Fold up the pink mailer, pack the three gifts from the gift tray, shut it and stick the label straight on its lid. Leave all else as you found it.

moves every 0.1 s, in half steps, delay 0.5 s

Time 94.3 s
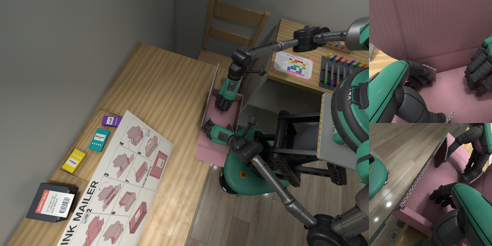C568 R558685355504599516472517405086t515496624i521597625m504598625r488598621l473598606e635635404 L544681318517581556596500471067t515493625i521410626m504411625r488408622l472407607e611646216

L476498404504500495500t500515498i500489499m500486500r500490500l500492496
L480492392509500489500t500512497i500489497r500492500
L488484390517498483500t500505499i500495499r500495500l499493497
L500480397526494474500t500501500l499495497e512408427
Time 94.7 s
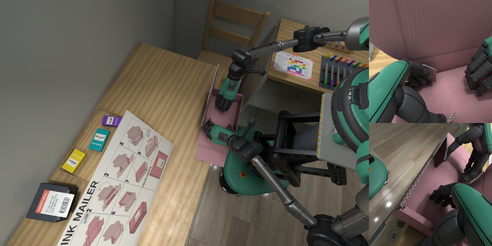C568 R558685355504599516472517405087t515496624i521597625m504598625r488598621l473598606e636635404 L544681317517581556596500471070t515495625i521410626m504410626r488408622l472407607e611646216

L518484404536486465500e557450459
L535492411543480457500e596494490
L550498418546474455500
Rm496516500 L556504423548472454500
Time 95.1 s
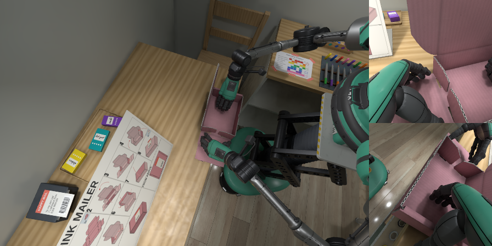C568 R558685355504599516472517405087t515496624i521597625m504598625r488598621l473598606e636635404 L540680299520579558596497471096t515511623i521396625m504395626r488396622l473401605e610633201

L555512432549470455500
L550526442550468457500
L539558465547462462500
L527580493541460468500
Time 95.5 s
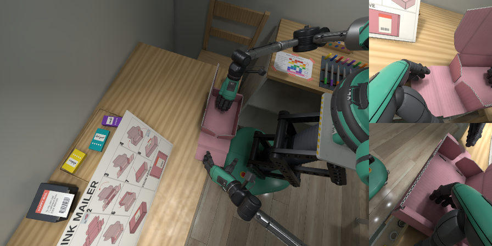C568 R558685355504599516472517405087t515496624i521597625m504598625r488598621l473598606e636635404 L544675279529557577596481477096t515512623i521394624m504394626r488393622l472396602e621621190

L518572529531466475500
L512546555520476483500e523532550
L506522564510488490500e512516528
L502508555505496494500
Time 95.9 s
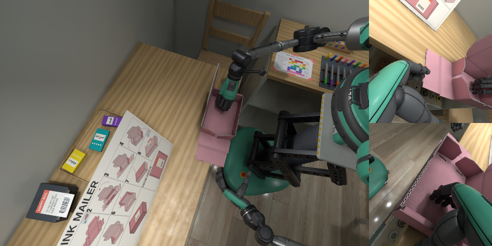C568 R558685355504599516472517405087t515496624i521597625m504598625r488598621l473598606e636635404 L555676264521518596590458488096t515512623i521394624m504394626r488393622l472396602e643626198

L499502530502498496500
L498500511
hold
hold
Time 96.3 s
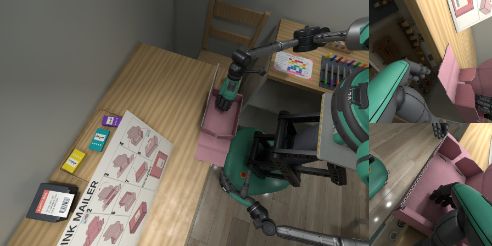C568 R558685355504599516472517405086t515496624i521597625m504598625r488598621l473598606e636635404 L560688268497492600583444498096t515512623i521394624m504394626r488393622l472396602e652635211

hold
hold
hold
Rm497516500
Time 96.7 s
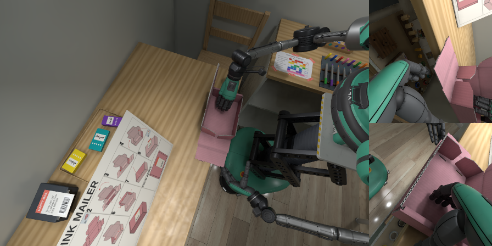C568 R558685355504599516472517405087t515496624i521597625m504598625r488598621l473598606e636635404 L560689276495490599581442498096t515512623i521394624m504394626r488393622l472396602e653636213

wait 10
Rm496516500
hold
hold
hold
hold
L496500501t500497501i500503501r500501500
L491492504t500489501i500509501m500506499r500506500l500504503
L487482506500502503500t500484501i500514501m500511500r500512500l500508505
L488476501491514519500i500512500m500512500r500511500
L491474494482524537500t500489500i500511500m500512500r500511500l501507503
L492472496480528548500t500494500i500504500m500512500r500511500l501508503
L493472500479532554500t500497500i500501500m500502500r500508500l500506502
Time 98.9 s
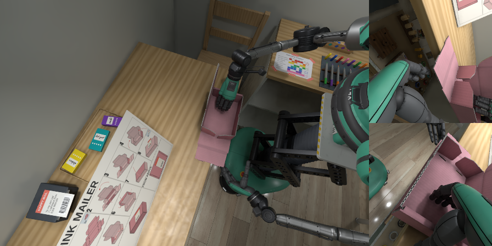C568 R558685355504599516472517405087t515496624i521597625m504598625r488598621l473598606e636635404 L560689276495490599581442498096t515511623i521396625m504394626r488394622l472396602e653636213

L484470502475544557500t500487499i500506500m500501500r500506500l499505501
L475468503471558560500t502472496i500515499m500504499l499502500e418502460
L469468508471564562500t503458490i500524498m500511499r500502500l499500499
L467470516476564566500t500509501i501501500m500504500l499498499
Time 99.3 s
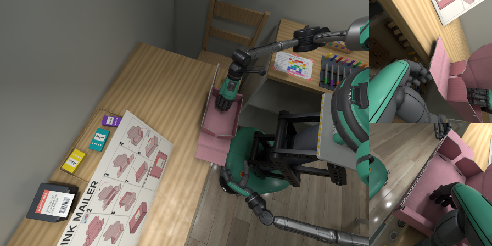C568 R558685355504599516472517405086t515496624i521597625m504598625r488598621l473598606e636635404 L559684276508498600590457492069t515494624i521411625m504409625r488408622l473407608e651636211

L466470524480562568500i501492501l499497498
L464470533484560568500i501485501l499497498
Rm496517499 L463472541490558566500i501490500l499496498
L464476545496556564500i501492500l499496498
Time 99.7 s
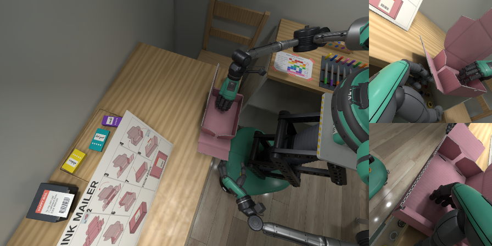C568 R558685355504599516472517405086t515496624i521597625m504598625r488598621l473598606e636635404 L557678276537526589593494463041t516474623i520420625m504415625r488416622l473417611e641638208

L469480546503548559500l499496498
L475484547507540554500l499497498
Rm496517499 L482488547512530548500i500498500l499497498
L485492545513524542500l499497498
